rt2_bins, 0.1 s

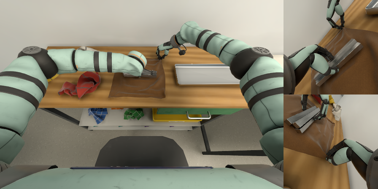R 636 -119 867, 1 3 -100, 33 95 3, 0, tips 13 36 103, 17 47 106, 3 44 104. L 519 8 874, 3 0 -100, -100 4 -3, 31, tips 13 -18 104, 18 -60 105, 3 -62 104. Base. Head 0 55. Camera 124 -1 1355, 47 0 -88, 0 -100 0

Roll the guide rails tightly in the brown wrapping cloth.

0 128 128 128 128 128 128 255 128 128 128 128 128 128 128 128 128 130 128 128 128 128 128 199 128 135 130 128 125 130 128 128 129 128 128 128 128 128
